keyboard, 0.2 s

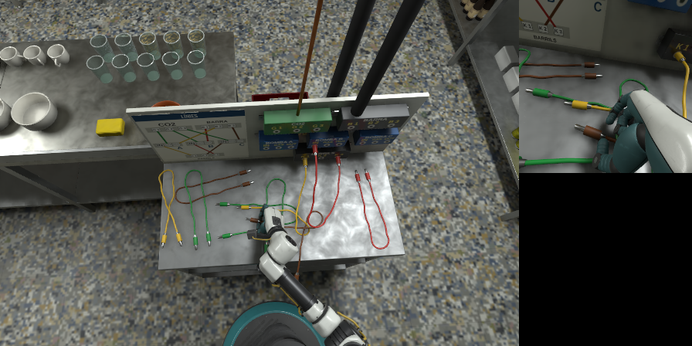R -8 1144 255, -43 90 9, 21 0 98, 12, tips 17 28 106, 17 66 108, 6 44 74, -10 40 66, -21 39 60. Base. Camera 2003, -1 93 36, 100 1 0

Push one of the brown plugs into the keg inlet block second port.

> a10 f10 w3 q1
